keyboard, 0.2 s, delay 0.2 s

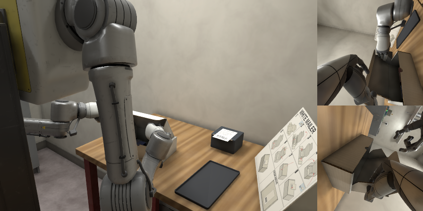R 30 491 1009, 56 26 79, -80 -7 59, 0, tips 18 42 121, 20 56 123, 7 49 68, -11 47 60. L -178 432 1019, 42 60 68, -87 48 12, 36, tips 14 -15 126, 16 -87 128, 7 -47 80, -11 -43 71. Base. Camera 618, 0 34 94, 100 -1 0

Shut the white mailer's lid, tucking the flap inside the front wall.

L> d3 r14 s1 k12 q5 l4
